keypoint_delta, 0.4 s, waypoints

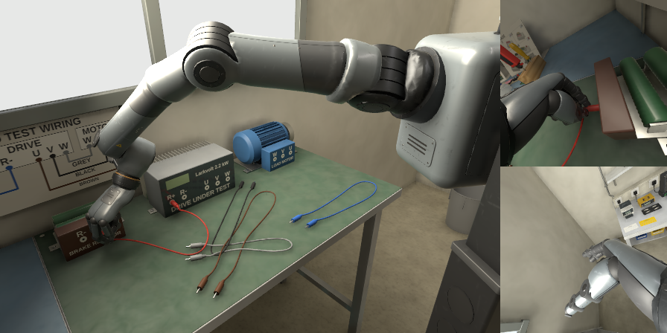R 690 0 1026, -63 39 68, 78 32 54, 96, tips 17 -13 122, 29 106 123, 6 107 125, -18 107 121. L -368 513 647, -11 99 6, 51 0 86, 0, tips 14 -43 122, 24 -57 126, 6 -52 123, -14 -42 57. Base. Camera 566, -2 46 89, 100 3 0

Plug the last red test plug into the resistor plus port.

R496501505501500499501500499 L496501514499500506498500506t507471484i498520491m500514492r500501501 B500500499
